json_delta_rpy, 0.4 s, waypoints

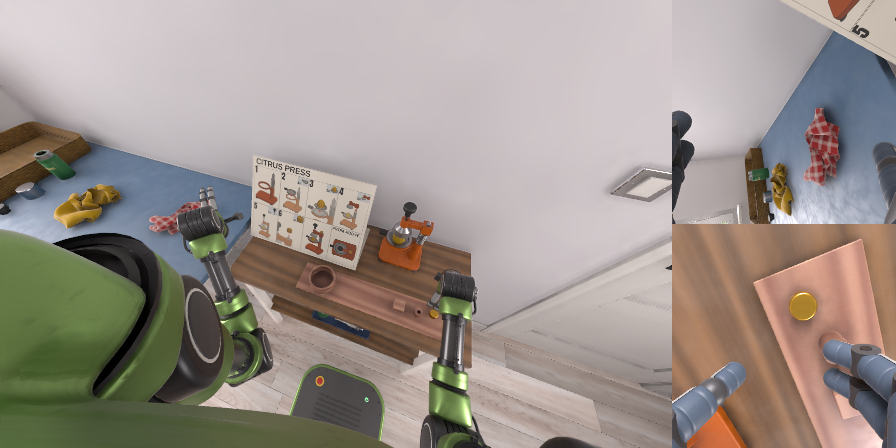R 500 -236 103, 0 0 -100, -95 30 0, 56, tips 0 -37 145, 12 36 146, -12 36 147. L 461 566 340, 70 63 -34, -26 -23 -94, 126, tips 0 75 145, 12 -74 147, -12 -74 147. Base. Camera 104 24 911, 59 19 -79, 31 -95 0

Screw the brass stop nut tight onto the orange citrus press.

{"right": {"position": {"x": -29.5, "y": -23.6, "z": -56.6}, "rotation": {"roll": -0.2, "pitch": -0.4, "yaw": 0.3}, "grip": 0.45, "thumb": {"thumb_x": 0.0, "thumb_y": -1.1, "thumb_z": 0.0}, "index": {"index_x": 0.0, "index_y": 0.2, "index_z": 0.0}, "middle": {"middle_x": 0.0, "middle_y": 0.3, "middle_z": 0.0}}, "left": {"position": {"x": -0.1, "y": 0.0, "z": 0.0}}, "base": {"forward": -0.1, "left": 0.0, "turn_left": 0.0}}
